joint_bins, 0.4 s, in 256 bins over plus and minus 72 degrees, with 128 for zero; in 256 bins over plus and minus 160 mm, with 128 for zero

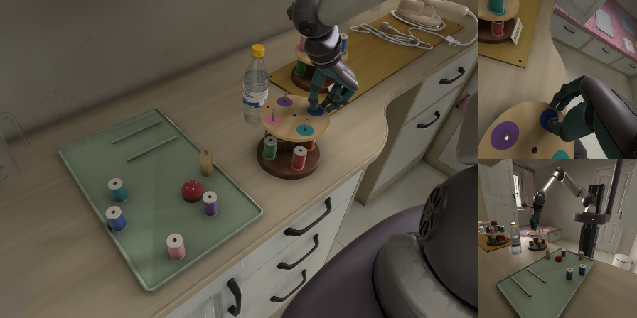R joints 62 53 46 101 103 -62 -48, 454 -286 145, 8 17 -98, -29 -94 -19, 22, tips 14 28 125, 23 64 125, 6 66 125, -10 42 57, -22 41 53. Torso joints 754. Base. Camera 80 247 613, 54 -43 -72, -61 -79 2

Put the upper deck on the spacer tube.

127 129 127 128 126 129 130 17 128 128 128 128 128 128 128 128 128 128 128 128 128 128 128 128 128 128 128
